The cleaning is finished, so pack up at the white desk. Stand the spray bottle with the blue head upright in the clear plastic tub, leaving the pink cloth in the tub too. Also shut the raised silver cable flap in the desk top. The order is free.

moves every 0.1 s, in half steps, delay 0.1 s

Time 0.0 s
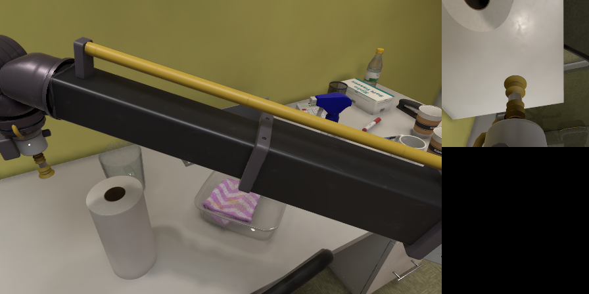C536 R425584346500600500544500410040e449541340

hold
R508500504
R518500511500504500500
R543500525500508500500
R567500538500510500500
R592500551500514500500
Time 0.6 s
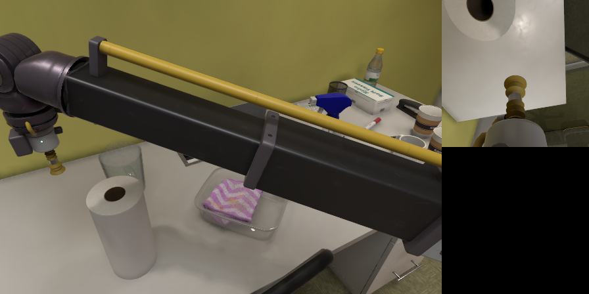C536 R433584350500600500540500408040e456542344

R606500561500516500500
R614500569500518500500
R616500569500520500500
R618498569500520500500
R618500569500518500500
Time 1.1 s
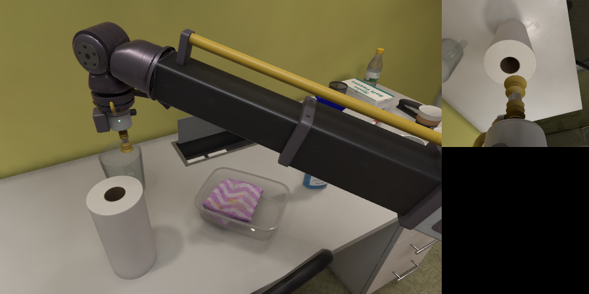C536 R461584367500600500524500403040e484542358

R616500569500518498500
R616500567500518498500
R616500569502520500500
R616500569502520500500
R616500569500518500500
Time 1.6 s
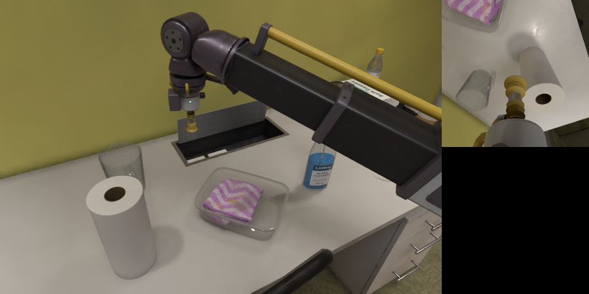C536 R491584384500600500508500400040e512543372

R616500567500518500500
R616500567500518498500
R618500569500520498500
R616500569500518500500
R616500569502518500500
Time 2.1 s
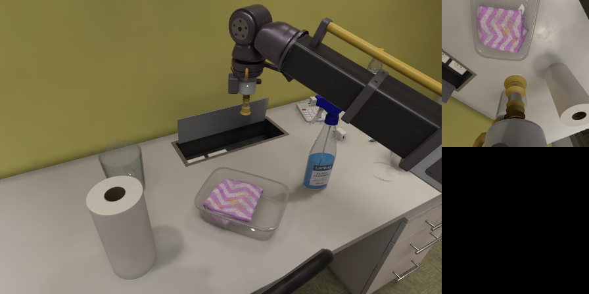C536 R521584402499600499491499400040e539544386

R618500567502518498500
R616500567500520498500
R616500569500520500500
R616500569500518500500
R616500569500518500500
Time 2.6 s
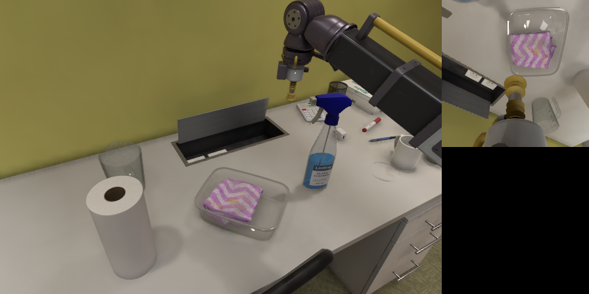C536 R551584419499600500475500403040e565544400

R616500569500520498500
R608500565502518498500
R596500557502516498500
R575500542500512500500
R549500529500508500500
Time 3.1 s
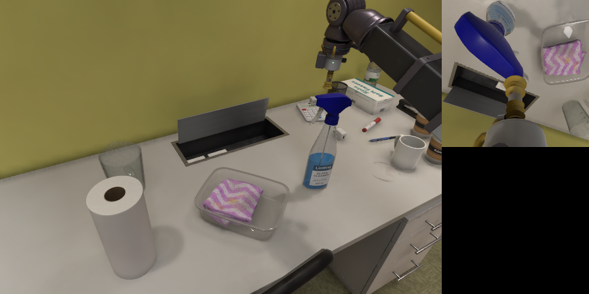C536 R577584434500600500461500408040e587544413

R524500515
R508500506
hold
hold
R502510498500500500460
R504522498
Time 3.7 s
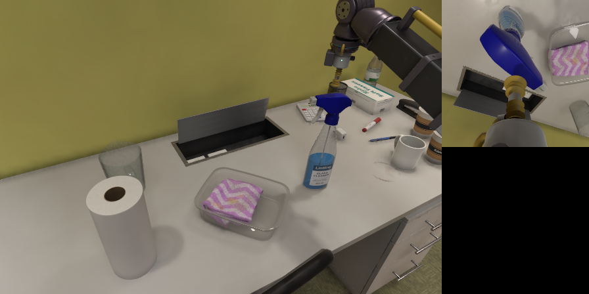C536 R580584436500600500460500409040e590545415

R506534500
R504538500
R504532500
R502522498
R500512500
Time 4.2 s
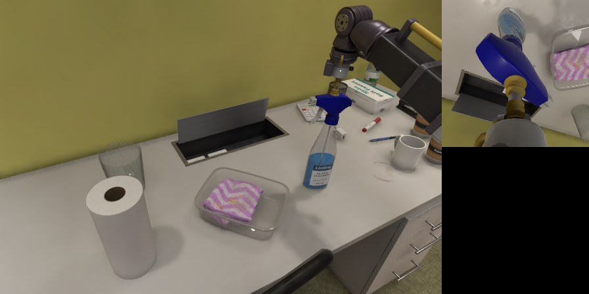C536 R582592436500600500460500409000e591551414

hold
R500510502
hold
hold
R502492500
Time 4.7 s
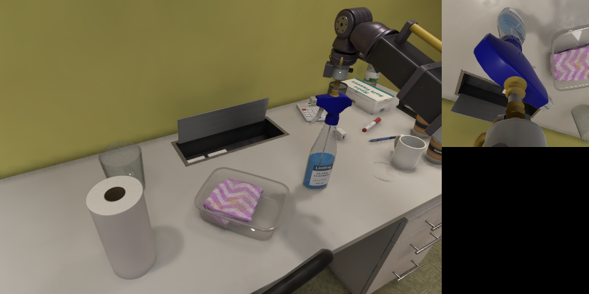C536 R581592436500600500460500409000e591551414

R500472500502500500500
R496442496502498500500
R490420490502494500500
R475408479502484500500
R459412467502474500500
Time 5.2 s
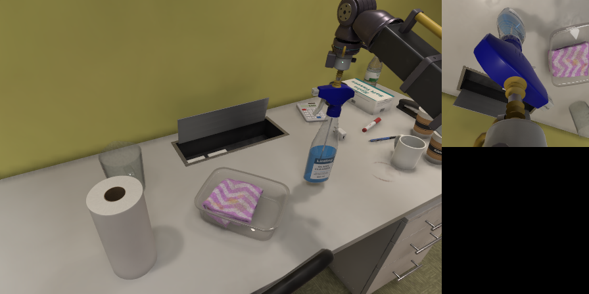C536 R580580435500600501462501408000e589539412

R447434454500466500500
R438458450500462500500
R436480448500460500500
R436492446500458500500
R438498446500458502500
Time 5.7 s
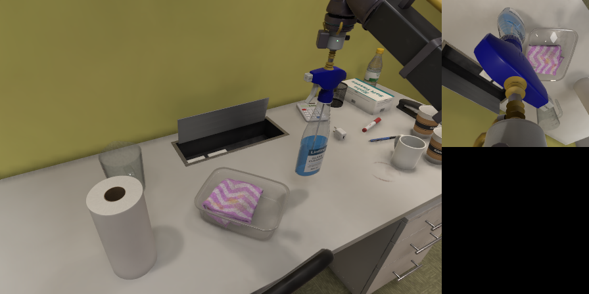C536 R566568423499600502492502400000e576531402

R438498448500460502500
R436498448502460500500
R436498448502460500500
R436500448500460500500
R438500448500460500500
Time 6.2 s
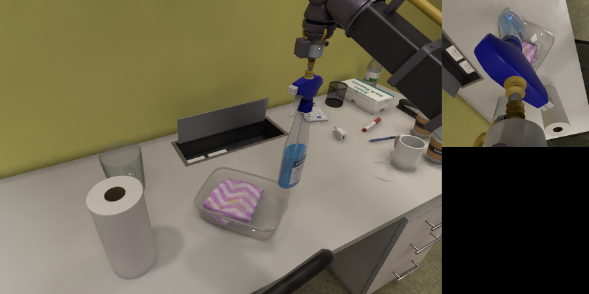C536 R550568409499600502528502404000e563531390

R438500450500460500500
R443498452500462500500
R455498461500470500500
R471498475500482500500
R486498488500492500500
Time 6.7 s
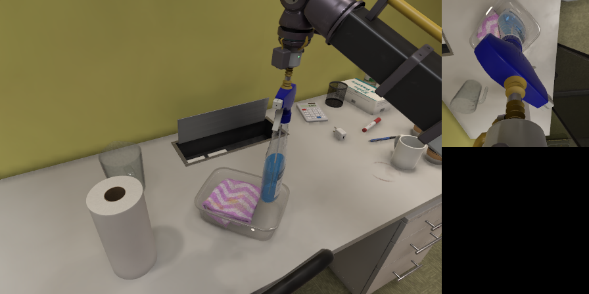C536 R536569398498600502556502417000e552531382

hold
hold
hold
hold
hold
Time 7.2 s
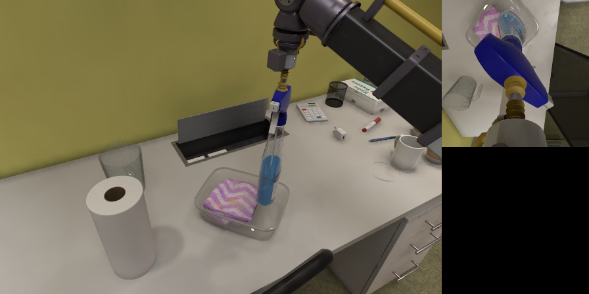C536 R535569397499600501558502418000e552531381

R502506500500498500500
R502520500
R500540500500500498500
R500554500
R500562500498500498500
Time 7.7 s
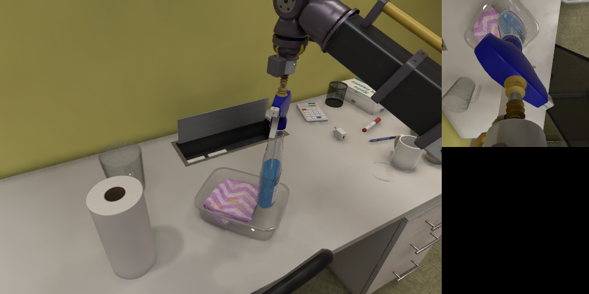C536 R535575397499600501558501419000e552538381

R500562500
R500554500
R500542500
R500528500
R500518500
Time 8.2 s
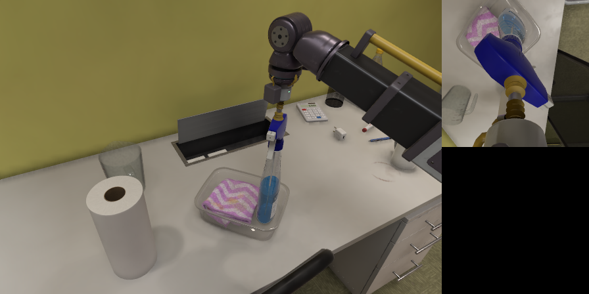C536 R535589397500600500558500419000e552549381

hold
hold
R500502500
hold
hold
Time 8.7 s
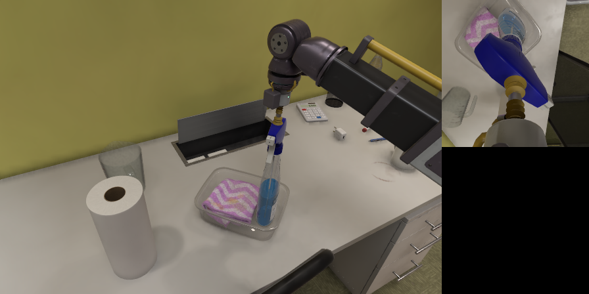C536 R535590397500600500558500419000e552550381

R500504500500500500530
R500502500
R500498500
R500494500
R500484500
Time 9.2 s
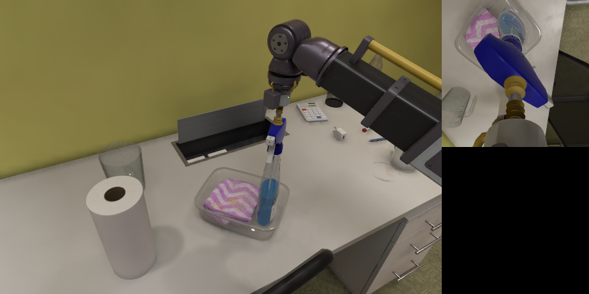C536 R535590397500600500558500419040e552550381

R500474504
R499464526502500500500
R498464556504500502500
R495486592506500504500
R495514618506502504500
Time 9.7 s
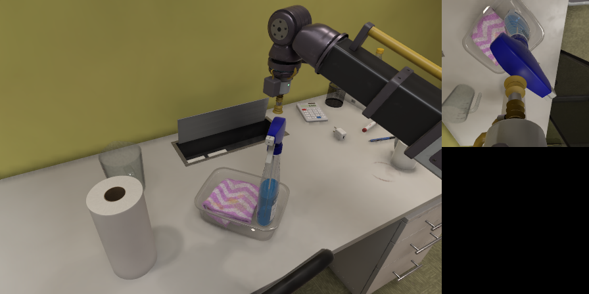C536 R534583405499600502558502419040e551544390

R494540628508502504500
R494552626510500504500
R494560620510500504500
R496562620510502504500
R496564620508502506500
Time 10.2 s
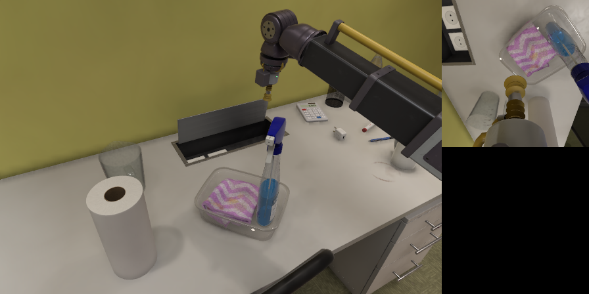C536 R533595436496600509557510419040e550554416

R493562618508500506500
R493562618510500504500
R494562620510502504500
R496564620510502504500
R496564620508502506500
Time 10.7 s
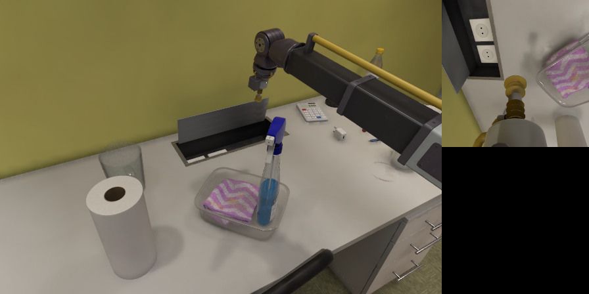C536 R531611467492598516556518419040e549568441

R494562620508500506500
R493562618510500504500
R495562618510500504500
R494562620510502504500
R496562620508502506500
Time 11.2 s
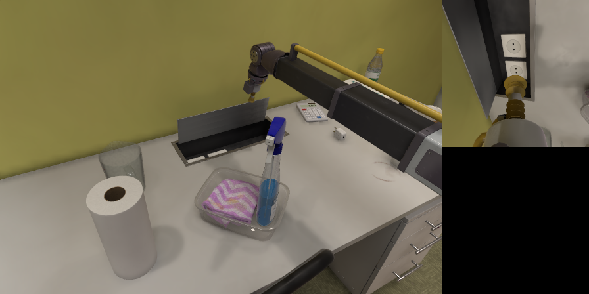C536 R530627498488596524555526421040e548583467

R493562618508500506500
R495556604508500504500
R497546588508502502500
R498532560
R499520538502500502500
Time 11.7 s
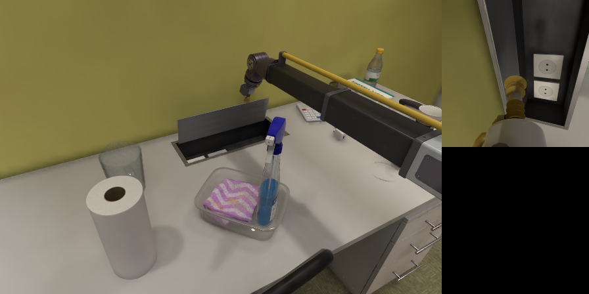C536 R529641524485594530553533422040e547596489

R499508518502500502500
hold
hold
hold
hold
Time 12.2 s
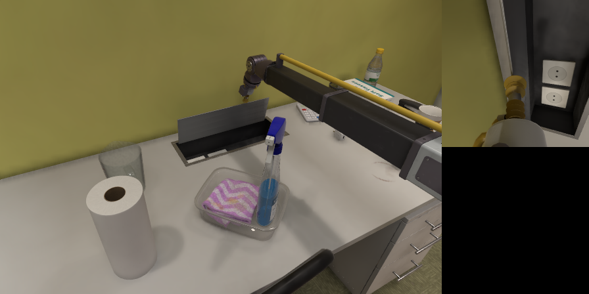C536 R529643528485594531552535422040e547597490

R498508504498500500500
R496516510496500498500
R496524512
R494526512
R496524506
R498520504502500502500
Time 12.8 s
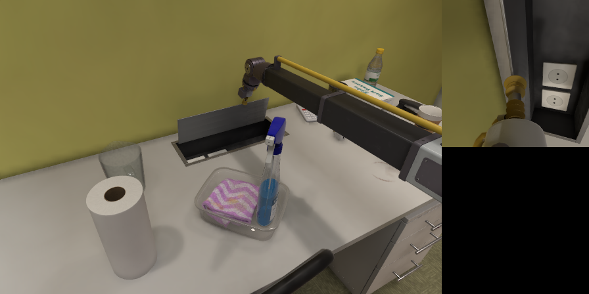C536 R528648530485594530553533422040e546602494

R502514496506500504500
R506510490510500506500
R511512480518500509500
R515514472526500513500
R517516467532500515500
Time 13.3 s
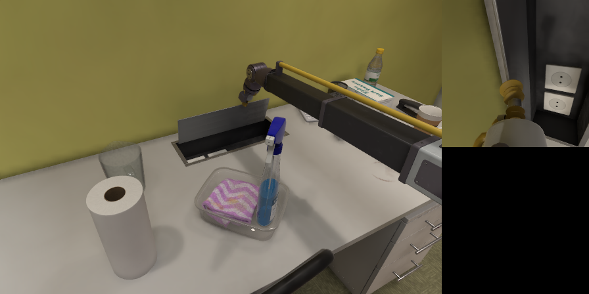C536 R529650528480590539551543426040e550606485

R517518467535500517500
R515522470537500519500
R515524470539500519500
R515528472539500519500
R515530472537500519500
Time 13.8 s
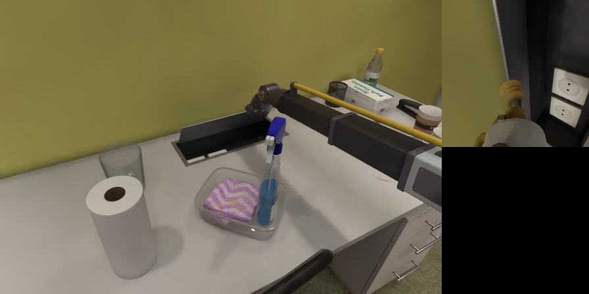C536 R533654519468570564542571444040e560619464

R515536472537500521500
R515542472535500519500
R515552472528500515500
R513560476520500509500
R511562480510500506500
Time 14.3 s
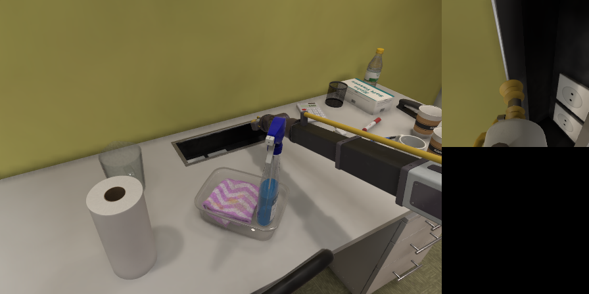C536 R537664511460544580531589467040e567639450

R508558488
R504546494
R502532500
R500524504
R498518506
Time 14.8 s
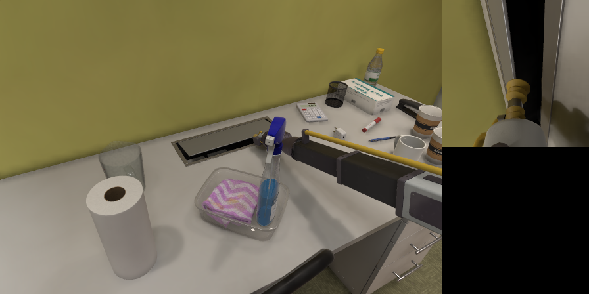C536 R539676508459541581529591469040e569649447

R498510506
R498506506498500498500
R498504506496500498500
R496504506496500498500
R496504506496500498500
